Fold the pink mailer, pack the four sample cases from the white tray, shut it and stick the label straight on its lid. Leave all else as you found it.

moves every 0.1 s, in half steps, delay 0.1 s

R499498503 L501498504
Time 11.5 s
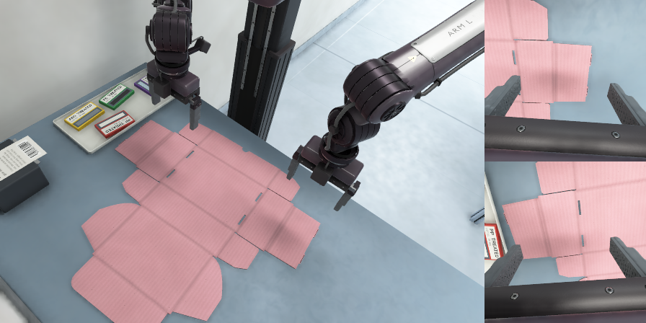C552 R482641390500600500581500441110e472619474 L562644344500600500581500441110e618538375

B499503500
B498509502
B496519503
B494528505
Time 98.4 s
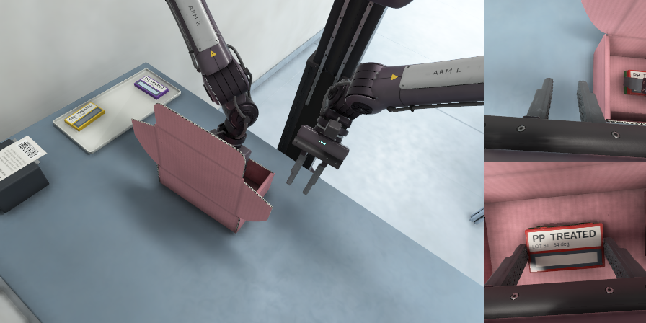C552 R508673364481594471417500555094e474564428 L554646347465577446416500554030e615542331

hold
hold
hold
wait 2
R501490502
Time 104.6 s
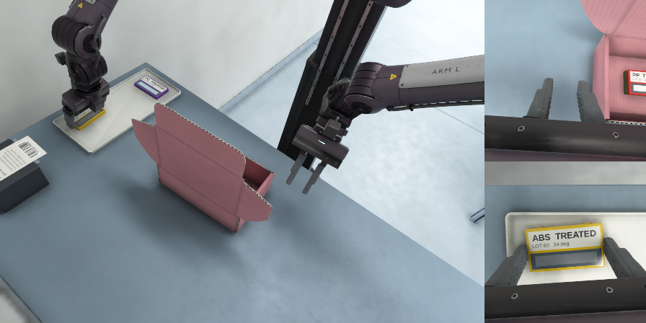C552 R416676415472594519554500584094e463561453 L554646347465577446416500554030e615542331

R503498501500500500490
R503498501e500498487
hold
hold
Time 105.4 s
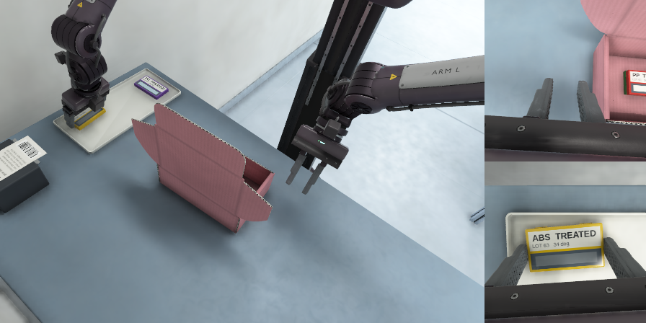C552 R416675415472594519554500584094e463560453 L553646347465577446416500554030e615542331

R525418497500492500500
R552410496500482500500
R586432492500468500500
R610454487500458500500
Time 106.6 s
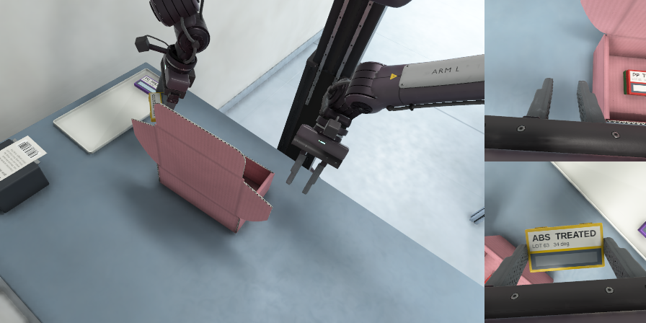C552 R474647400467594491474500597094e457550465 L554646347465577446416500554030e615542331

R593504417500450500500
R586510409499450498500e522520415
R580512405499450498500
R580512403498450501500
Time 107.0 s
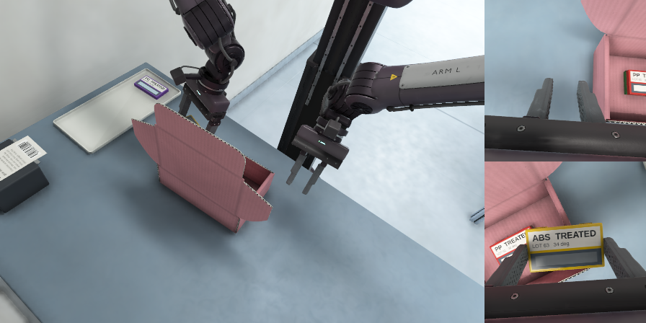C552 R494649381473594480439500579094e461556448 L554646347465577446416500554030e615542331

R578514405498452501500
R559510428497462499500
R529504468499482498500
hold
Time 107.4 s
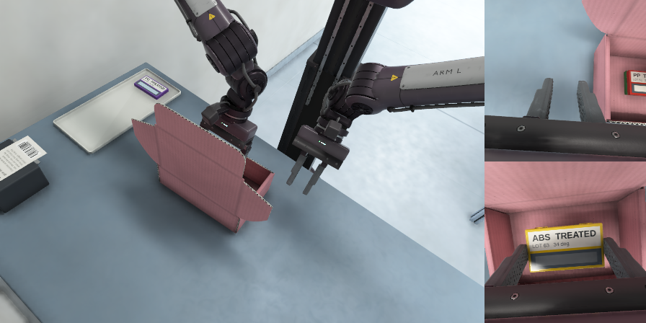C552 R509652363481594472417500556094e469559432 L554646347465577446416500554030e615542331

R499498504
hold
hold
hold
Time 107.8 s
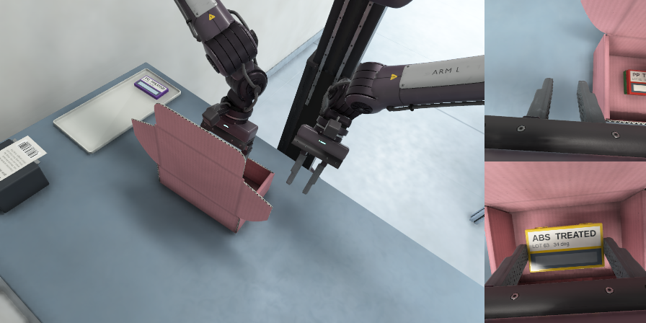C552 R509652363481594472417500556094e469559431 L554646347465577446416500554030e615542331

R501500502
R499500503
hold
hold
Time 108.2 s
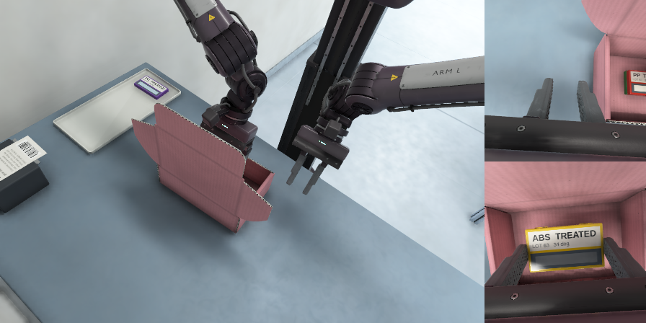C552 R508652363481594472417500556094e469559431 L554646347465577446416500554030e615542331

hold
R501526502
R501554502
R501564502
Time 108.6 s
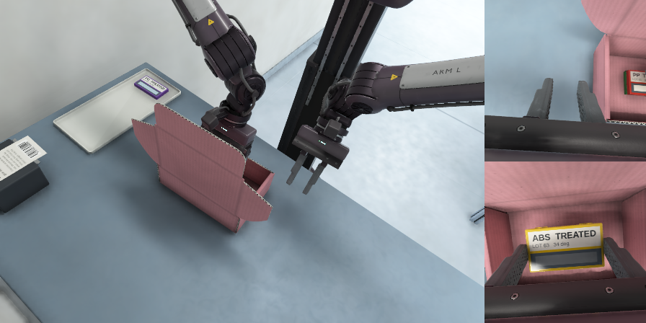C552 R508656363481594472417500556094e469560431 L554646347465577446416500554030e615542331

R501560502
R501544504
R501526502
R501514502
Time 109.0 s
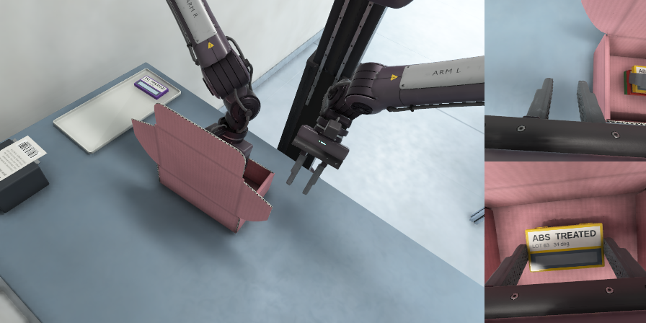C552 R508668363481594472417500556094e473564431 L554646347465577446416500554030e615542331

R501508502
R503504501
hold
hold
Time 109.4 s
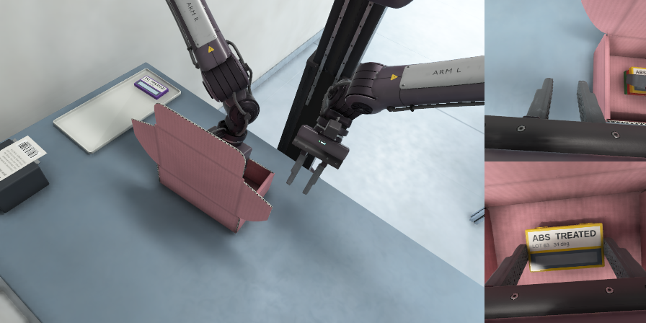C552 R508670363481594472417500556094e473565430 L554646347465577446416500554030e615542331

hold
R501500502500500500515
hold
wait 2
R501498502
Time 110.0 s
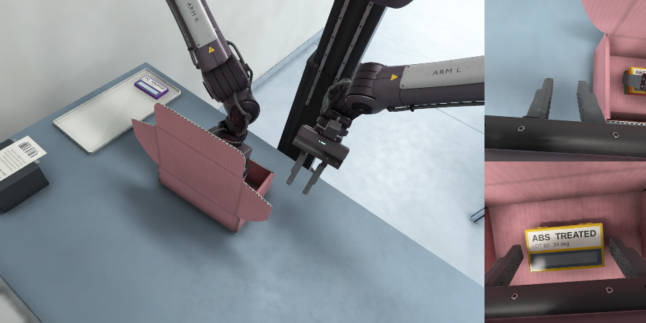C552 R508670363481594472417500556109e474565430 L554646347465577446416500554030e615542331

hold
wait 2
R499470504
R498420507
R488400526e462458524
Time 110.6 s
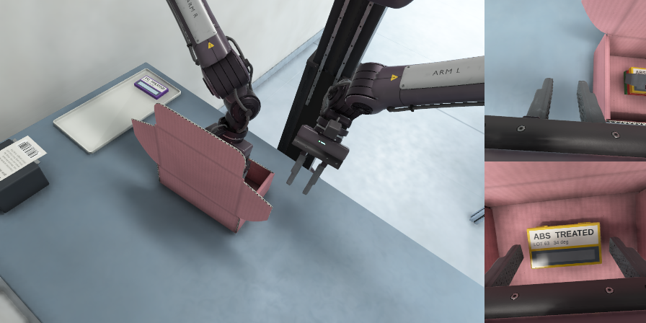C552 R508665364481594472417500556109e473564431 L554646347465577446416500554030e615542331

R474418563e452456549
R461442591
R454464606
R452478613
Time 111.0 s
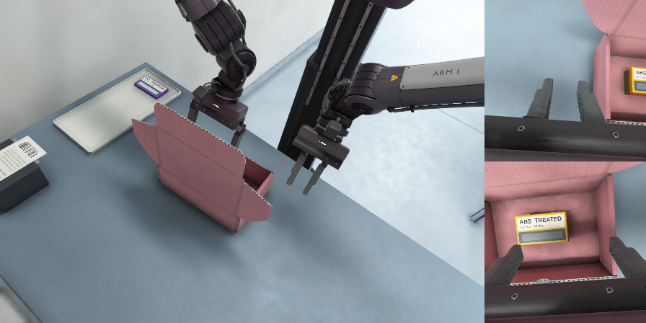C552 R502649378481594471417500556109e462555442 L554646347465577446416500554030e615542331

R452484613
R449488610
R446494609
R445502607500502500500
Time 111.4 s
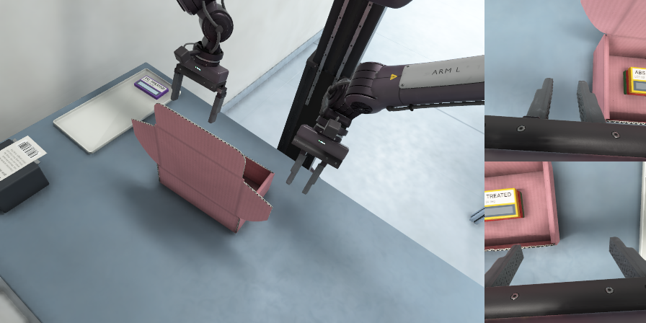C552 R490645403481594472417500556109e456545470 L554646347465577446416500554030e615542331

R442512604
R439520601500502500500
R436528598
R434536592500502500500
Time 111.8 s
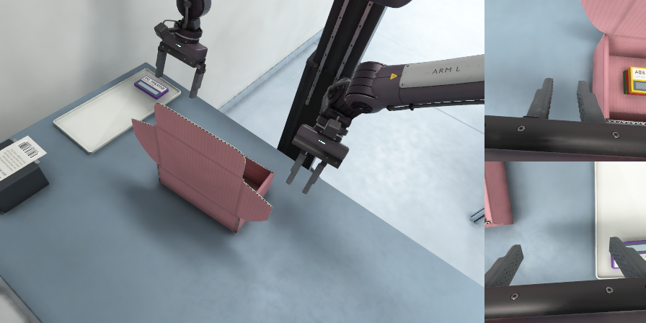C552 R476649426481594472418500558109e461534496 L554646347465577446416500554030e615542331

R432542589
R432544589498502501500
R432544589
R451534569501502502500
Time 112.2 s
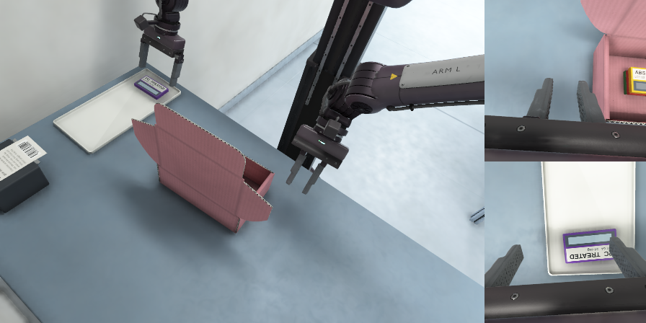C552 R460659445481594472419501559109e466528504 L553646347465577446416500554030e615542331

R479514531
hold
R504498499
hold
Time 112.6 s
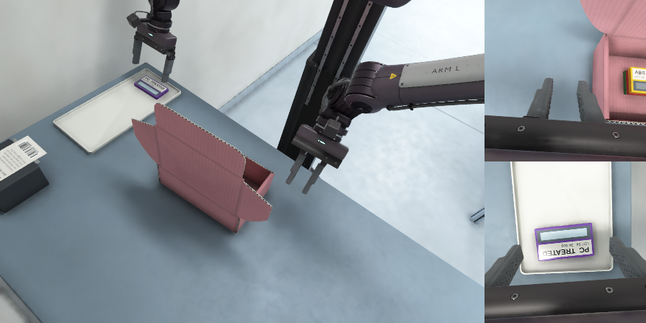C552 R455662452480594472419500559109e466528504 L553646347465577446416500554030e615542331

R504508499
R504528499500496500500
R504540499
R504540499500498500500
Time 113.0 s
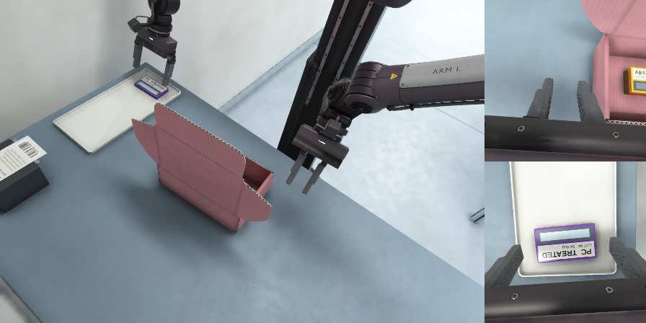C552 R456666452480594472418500558109e465530502 L554646347465577446416500554030e615542331

R502532499
R504526501
R504522501
R503516501
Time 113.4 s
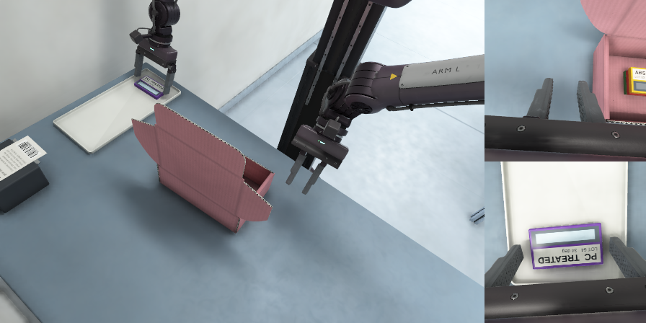C552 R456674451481594472418500557109e462536497 L553646347465577446416500554030e615542331

R503510501
R503504501
hold
hold
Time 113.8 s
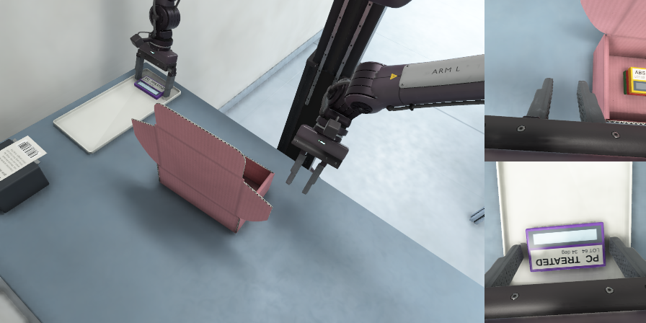C552 R456676451481594472418500557109e462539495 L553646347465577446416500554030e615542331

hold
hold
hold
R502496499
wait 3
R504498501500500500460
R504498501500500500460
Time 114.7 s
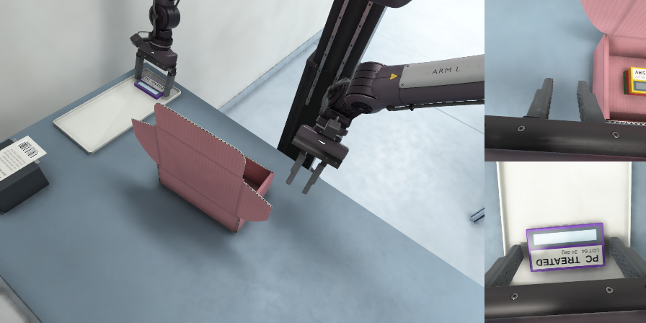C552 R456676451480594472418500557109e462538496 L554646347465577446416500554030e615542331

R503498501500500500460
hold
hold
R503500501500500500460
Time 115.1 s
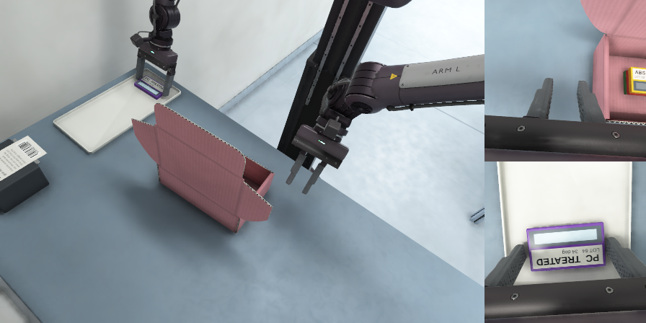C552 R456676451481594472418500557095e462538496 L553646347465577446416500554030e615542331

R503500501500500500490
R503500501500500500490
R503500501500500500490
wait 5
R503492501
R503482501
R506454494
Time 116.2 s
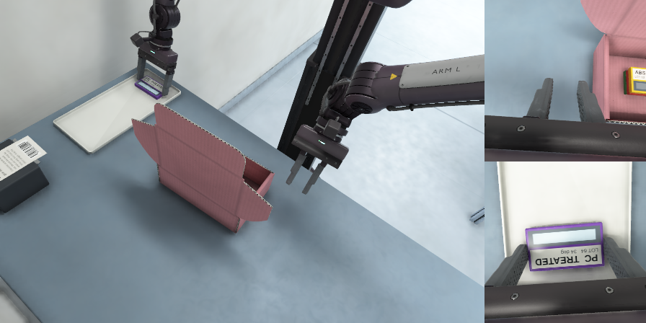C552 R456675451481594472418500557094e462538496 L553646347465577446416500554030e615542331

R512418487
R530410466
R551428441
R563446422
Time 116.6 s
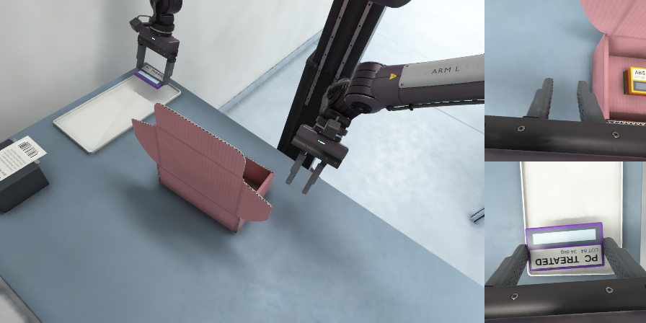C552 R459661447481594472418500558094e465528504 L553646347465577446416500554030e615542331

R568456413
R568460411500498500500
R568464411
R567472410e470544428
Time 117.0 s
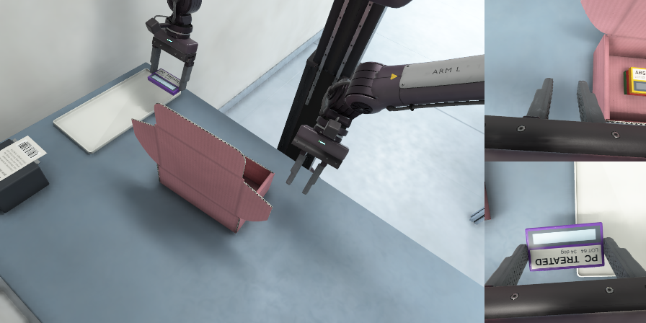C552 R473650429481594472418500557094e463531500 L553646347465577446416500554030e615542331

R566480406e465548404
R560486402
R557496400
R555502399
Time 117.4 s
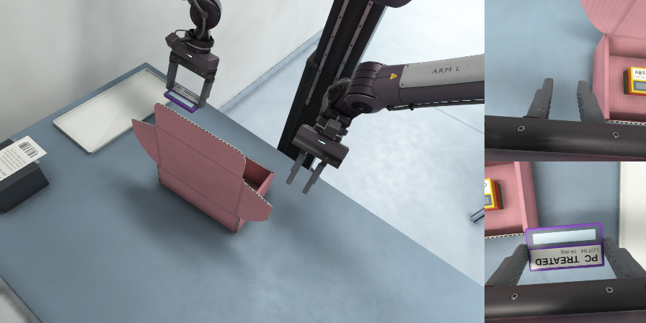C552 R487646408481594472418500557094e457541481 L554646347465577446416500554030e615542331

R553508400
R552512398
R550516399500498500500
R550518397
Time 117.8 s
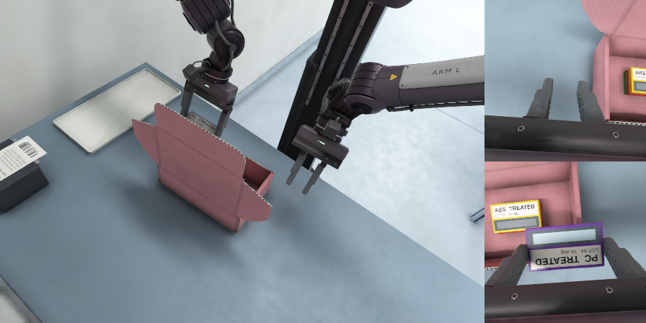C552 R498648385481594472418500557094e459554454 L554646347465577446416500554030e615542331

R548518397
R538514422
R519504465
hold
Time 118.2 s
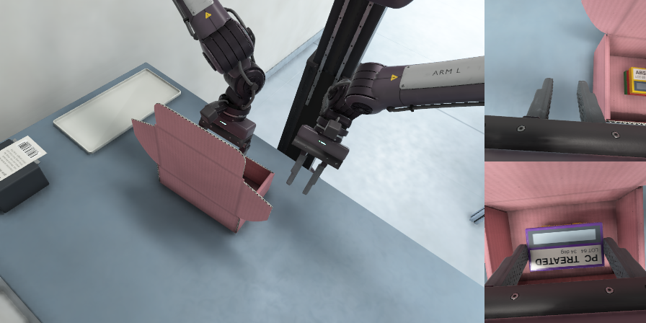C552 R508652364481594472417500556094e469561433 L554646347465577446416500554030e615542331

hold
L499498504
hold
R500500500
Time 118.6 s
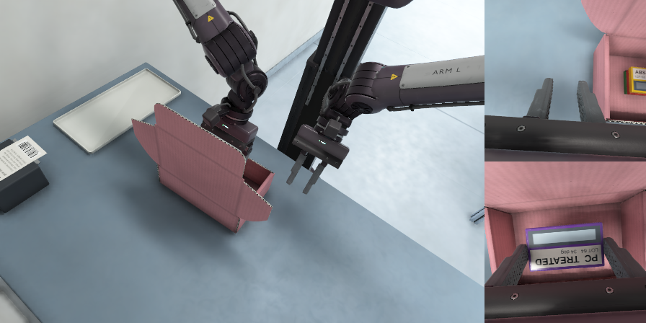C552 R509652363481594472417500556094e470561433 L554646347465577446416500554030e615542331

R500500500
R501500502
hold
hold
hold
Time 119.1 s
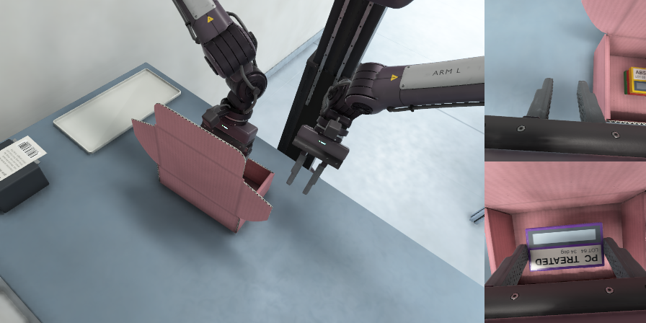C552 R508652363481594472417500556094e470561433 L554646347465577446416500554030e615542331

R501520502
R499542503
R501550502e510510492
R501548502
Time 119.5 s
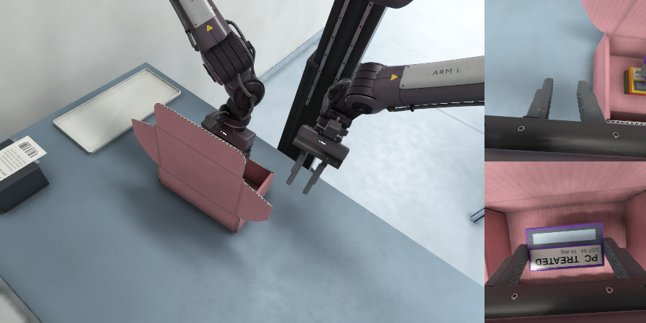C552 R508658363481594472417500556094e470563433 L554646347465577446416500554030e615542331

R501536502
R501524504
R501514502
R501510502
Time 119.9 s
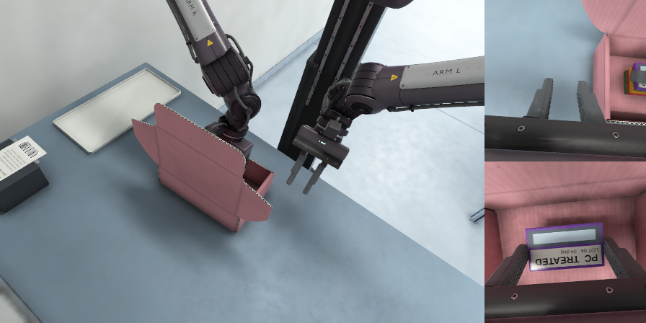C552 R508666363481594472417500556094e472565432 L554646347465577446416500554030e615542331

hold
hold
hold
R501500502500500500515 L514478503521484505505
L527458503542468510500e605490496
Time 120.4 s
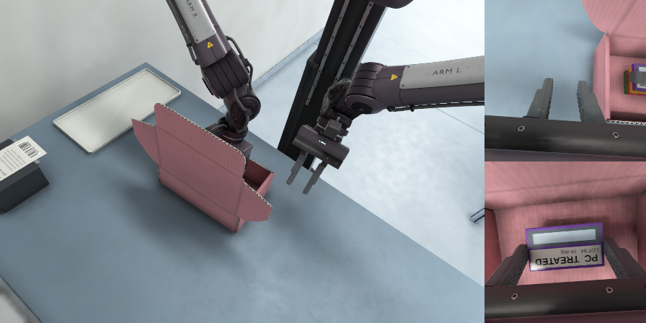C552 R508667363481594472417500556094e473565431 L554646347465577446416500554030e615542331

L533452498549462512500
R503492503 L526452497549462512500
R499448504500502500500 L515454488546460511500
R491404512501504496500 L505456479545458511500
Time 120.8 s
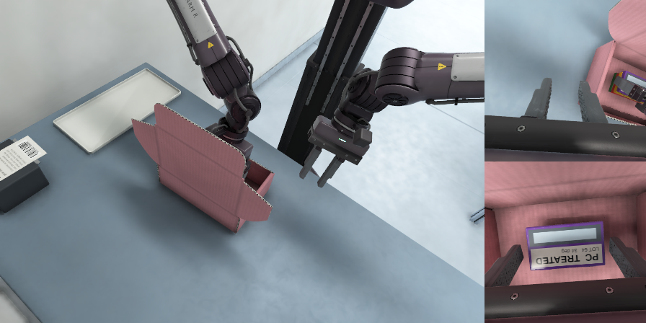C552 R509666363481594472417500556109e473565432 L560637347470589467406478526035e638539331

R476398539502514489500 L495460468545458511500
R460412566505526483500 L487462458545456511500
R451426582507532478500 L477468455544456510500
R447436589508536474500 L468472454543456508500
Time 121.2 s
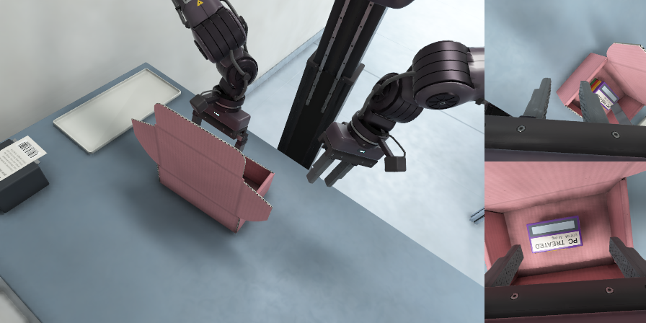C552 R504646370485596475424505565109e464558441 L559628340469594489407467484035e649534333

R443442584508542469500 L461478457545458507500e480494492
R441446571509546467500 L457484463545458507500
R441452543510548464500 L449490470547460506500
R443458519512550462500 L444498476548462504500
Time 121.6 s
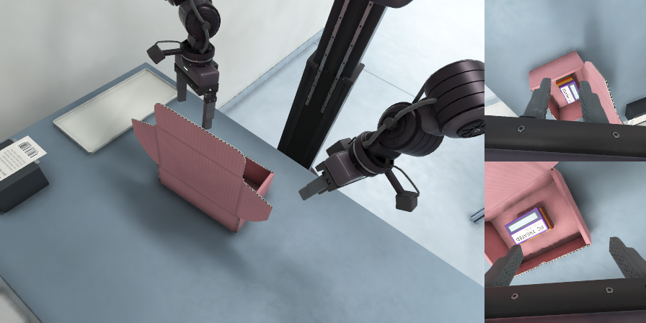C552 R491633388501598483450515585109e457548463 L551623329463592510421474445035e646533332

R443464502512552462500 L440502475548462504500
R444466493512552462500 L443502478546464504500
R447466489510552462500 L468500488529478502500
R449468489510552462500e497492492
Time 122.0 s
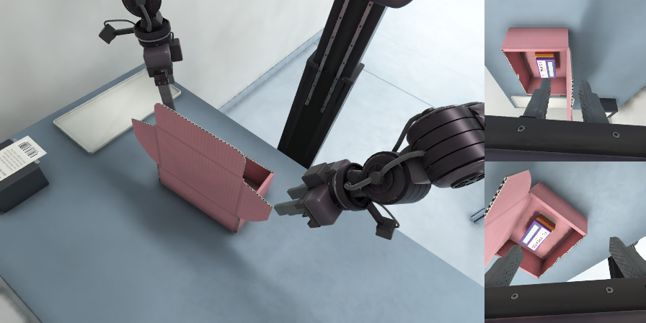C552 R478625389524596486491516598109e456543470 L538623324454583531442498419035e635539330

R450472484510552462500e498496484 L504496505
R449480472507552466500e499506475
R453504447504552469500e501520457
R459524430503550473500
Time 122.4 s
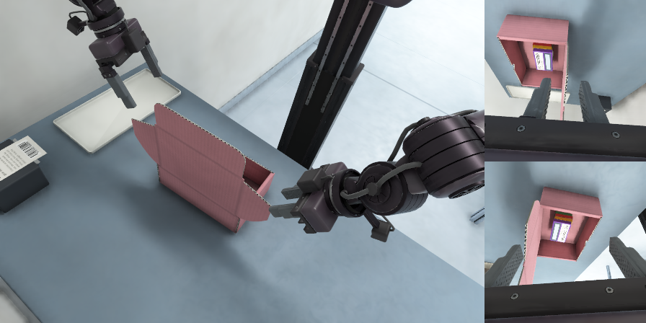C552 R466619384543588479534506594109e455542469 L537623324453582533444501417035e635540330

R478520451501530485500
R495506485499510496500
R503498503
L504496505
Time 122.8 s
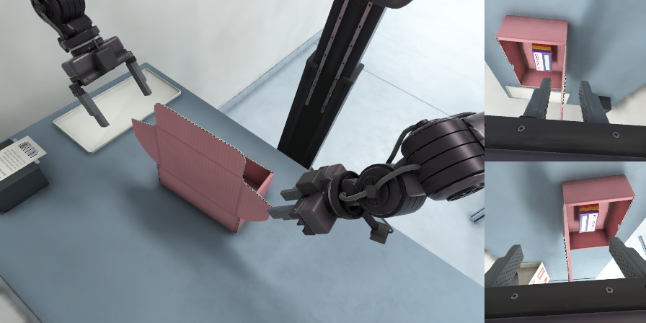C552 R460623374548582469556498583109e456546462 L536624323453582533444501417035e635540330

hold
hold
hold
L500502500
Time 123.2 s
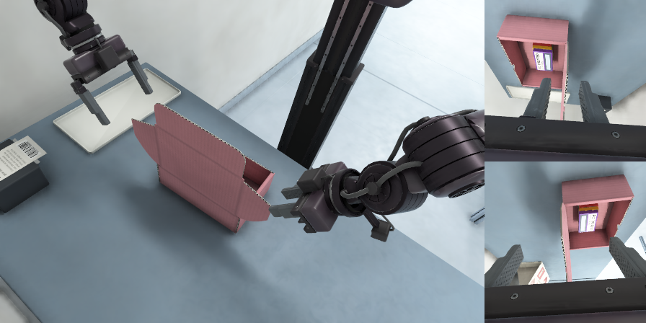C552 R461623374548582468556499583109e456546462 L537623324453582533444501417035e634540330

L503500501
hold
hold
hold
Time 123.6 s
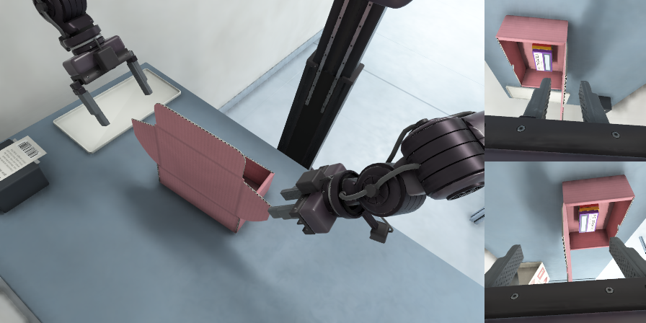C552 R460623374548582469556499583109e456546463 L536623323453582533444501417035e634540330

R506502500500500500460 L499502503
R508506497500500500460 L497506503
R508508497500500500460 L497508503
R510508498 L498508505
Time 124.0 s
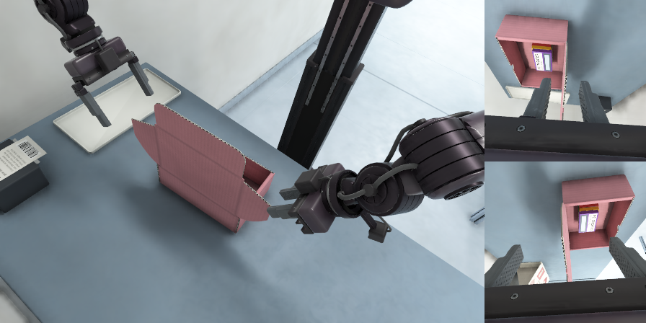C552 R461624374548582469556499583109e456547462 L536624324453582533444501417035e634541330

R510508498500500500460 L498506505
R510508498500500500460 L498508505501500502500
R515518495500500500461 L491518510
R520526491 L486526514
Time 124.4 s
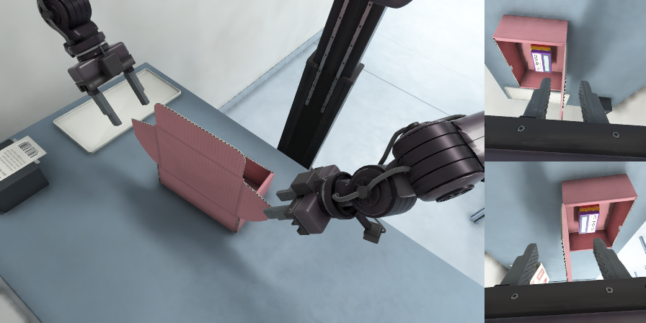C552 R463626373548582469556499583069e457548461 L535626324453582533444501417035e633542331

R517526489 L487526511
R514520493 L489520510
R510510498 L494510506
L501502504
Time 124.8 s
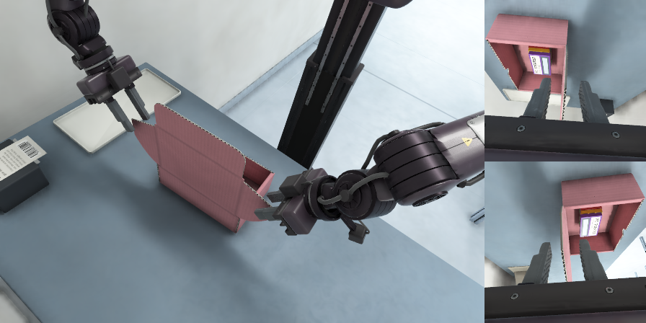C552 R466632371548582469556498583034e458550459 L531632326453582533444501417035e629545331

hold
hold
hold
hold
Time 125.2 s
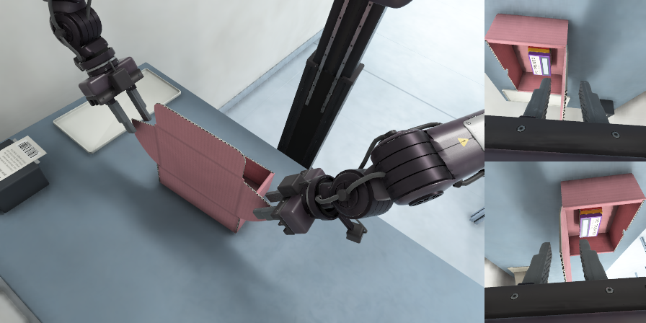C552 R466632371548582469556499583034e458551459 L531632327453582533444501417035e629545331

R504498501
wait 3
R503498501500500500465 L503498501500500500465
hold
hold
